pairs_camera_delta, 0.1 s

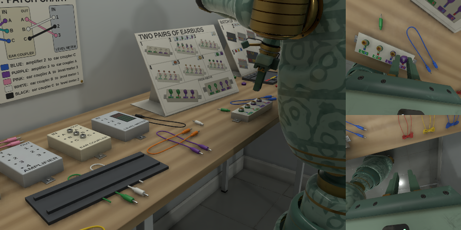R 606 -252 1275, -1 94 35, 62 -27 73, 25. L 301 -101 1198, -19 89 42, 48 -29 83, 19. Base. Camera 405, 0 -94 -35

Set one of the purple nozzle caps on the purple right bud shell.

R: position x=-1 y=+0 z=+0 | L: position x=+13 y=+16 z=+12 rotation rx=+0.4 ry=+0.2 rz=-0.2 grip=-9 | base forward=+0 left=+0 turn_left=+0.0
